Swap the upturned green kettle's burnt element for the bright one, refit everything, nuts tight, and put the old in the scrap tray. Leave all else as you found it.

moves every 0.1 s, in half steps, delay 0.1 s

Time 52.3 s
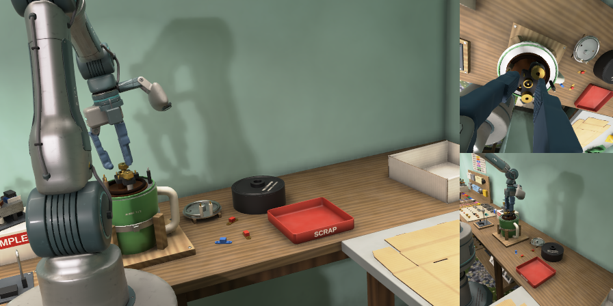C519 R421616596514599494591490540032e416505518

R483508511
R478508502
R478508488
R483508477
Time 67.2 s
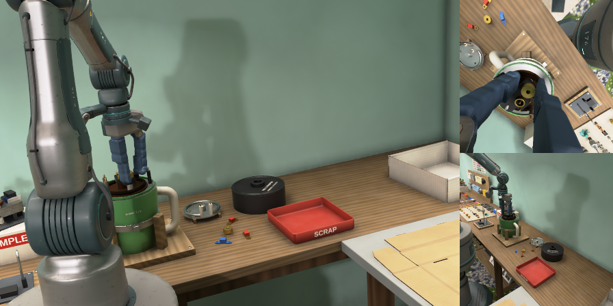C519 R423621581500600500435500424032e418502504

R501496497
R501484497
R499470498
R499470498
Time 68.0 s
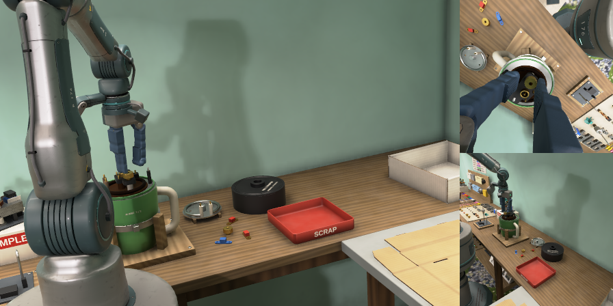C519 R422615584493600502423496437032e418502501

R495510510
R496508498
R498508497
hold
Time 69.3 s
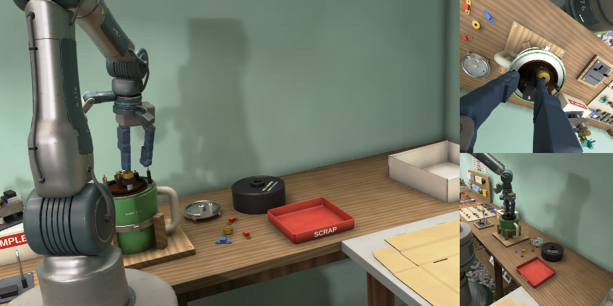C519 R423617590486599504414490451032e420503508

R477508486
R483508477501500502500
R496508472
R508508471
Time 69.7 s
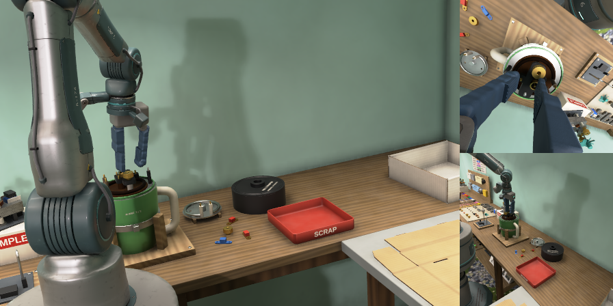C519 R420617590486599505414490450032e420503507

R517510482
R524508492
R522508505
R515508516
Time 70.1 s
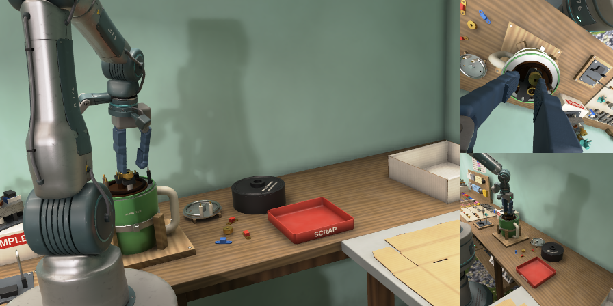C519 R422617587485599505414489451032e420502505

R504508521
R491508520
R481508512
R475508502
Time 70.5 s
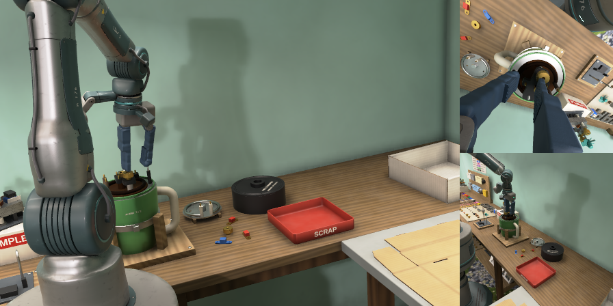C519 R423617590485599504414489451032e421503508

R478508488
R483508477
R496508472
R508508471
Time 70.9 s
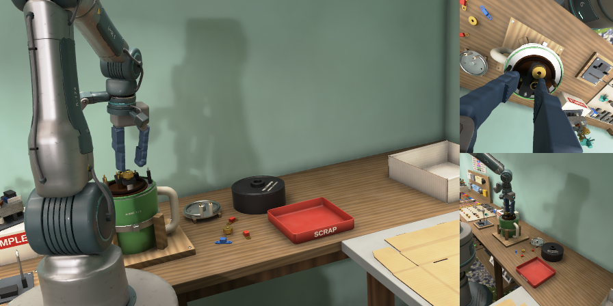C519 R420617590486599505414490451032e420503507

R519508481
R524508492
R522508505
R515508516
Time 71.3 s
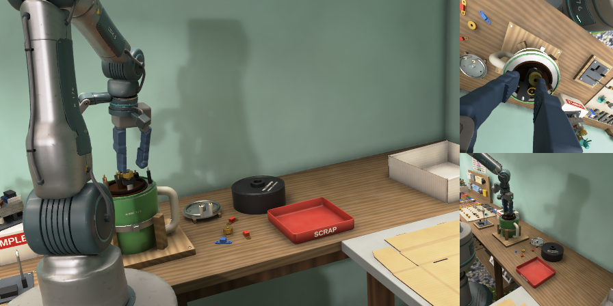C519 R422617587485599505414489451032e420502504

R502508522
R491510520
R480508510
R477508501
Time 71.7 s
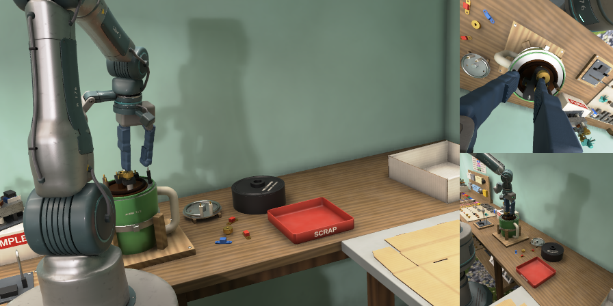C519 R423617590485599504414489451032e420503508

R478508488
R483508477
R494508471
R505508471
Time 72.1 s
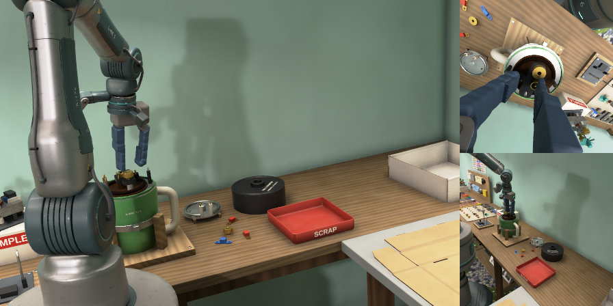C519 R420616590486599505414490451032e420503506

R517508482
R524508492
R523508507
R515508516
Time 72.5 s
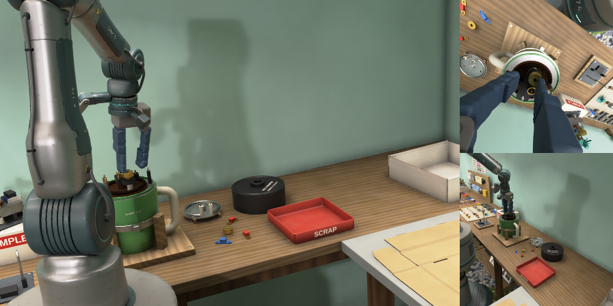C519 R422616587485599505414489451032e420502504

R502508522
R491508520
R481508512
R477508501
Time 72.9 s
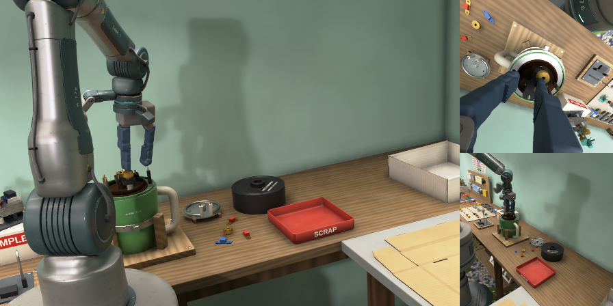C519 R423616590485599504414489451032e420503508

R477508486
R482508476
R495508470
R508508471
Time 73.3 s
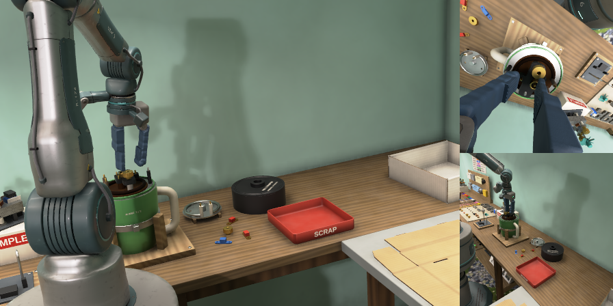C519 R419616590486599505414490451032e420503506

R518508484
R525508494
R523508507
R515508516
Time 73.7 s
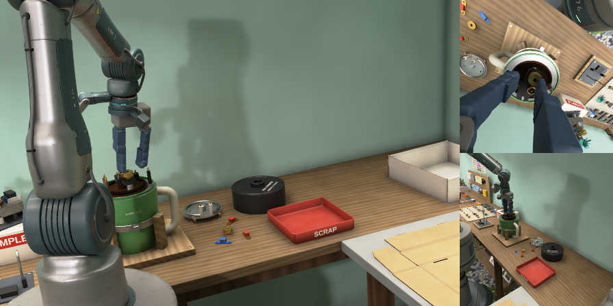C519 R422616587485599505414489451032e420502504

R501508521
R491508520
R481508512
R477508501
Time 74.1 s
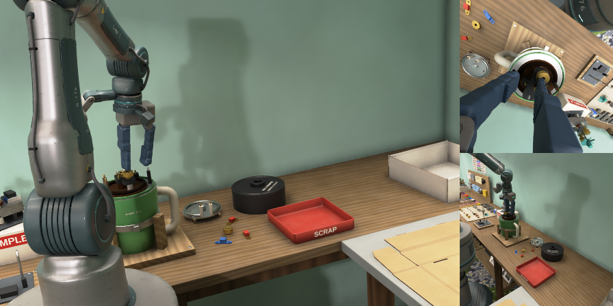C519 R423616590485599504414489451032e420503508

R478508488
R484508479
R492508479
hold
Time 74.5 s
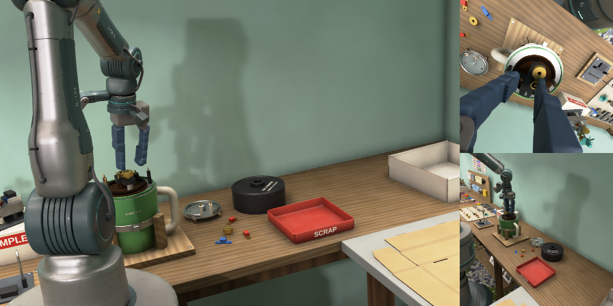C519 R420616590486599505414490451032e420503506

hold
hold
R502508485
R508508479
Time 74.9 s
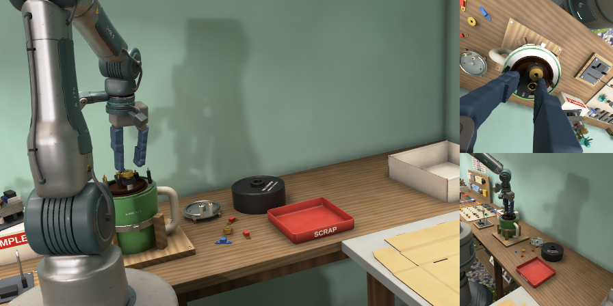C519 R419616589486599505414490451032e419502505

R517508482
R524508492
R520508506
R515508516
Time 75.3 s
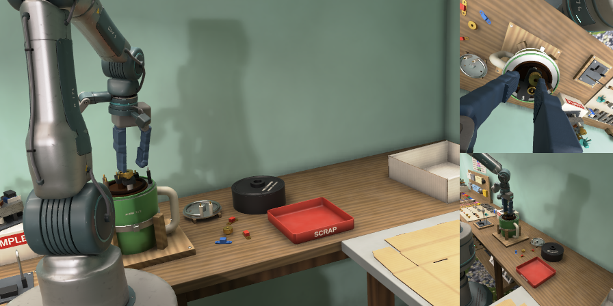C519 R422616587485599505414489451032e420502504

R503508519
R492508517
R487508506
R490506495
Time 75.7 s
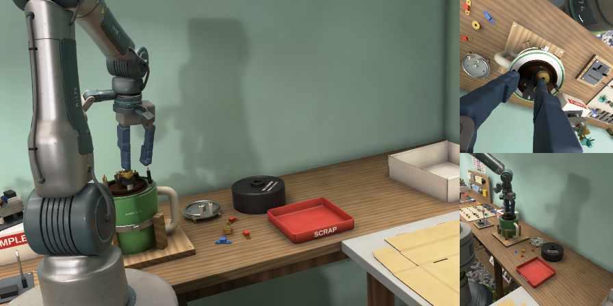C519 R423616590485599504414489451032e420503508

R491506486
R492504484
R493496485
R494490487499498498500
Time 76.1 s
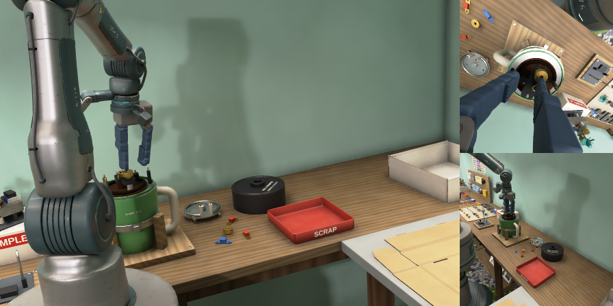C519 R422616589486599505414490451032e420503506

R495490477495500484500
R492496465491500470500
R492498472494500475500
hold
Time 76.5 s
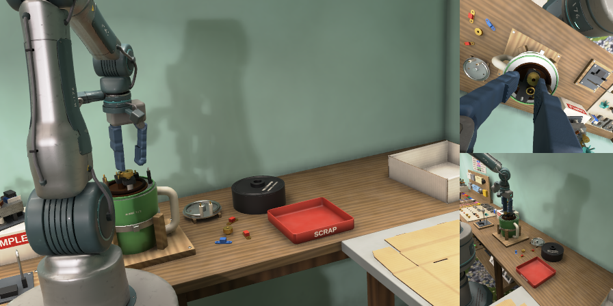C519 R421615585496600501413497451032e418502503

hold
hold
R501506497498500501500
R502514499
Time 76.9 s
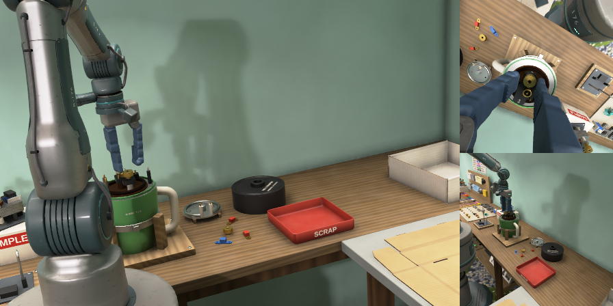C519 R420615584500600500413501451032e418502502

R502520499
R502518499
R503514498
R504508500
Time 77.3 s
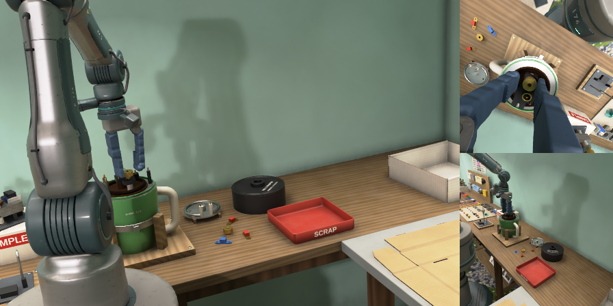C519 R420619584500600499413500451032e418502505

hold
R502500499
R502500499500500500468
hold
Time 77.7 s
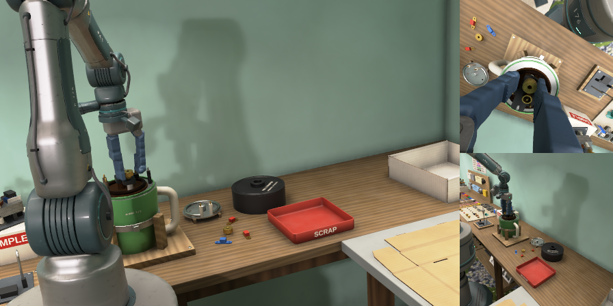C519 R421620584500600500413500451032e418503506

hold
hold
hold
hold
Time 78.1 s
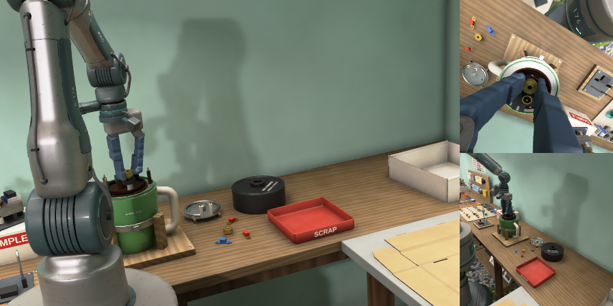C519 R421620584500600499413499451022e418503506

R502498496502478499500
R504498495502452499500
R506496494500428500500
R507496493500414500500
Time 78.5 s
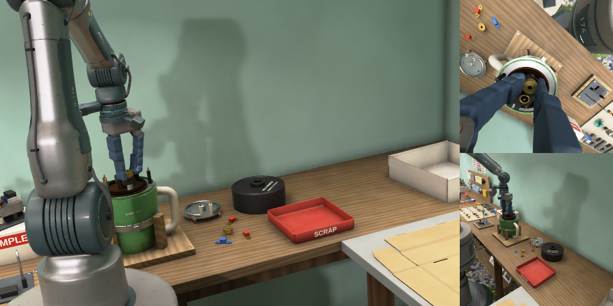C519 R421620583500600500426500432022e418502505

R508496495500408500500
R511496495500406500500
R510496496500406500500
R511494498500406500500
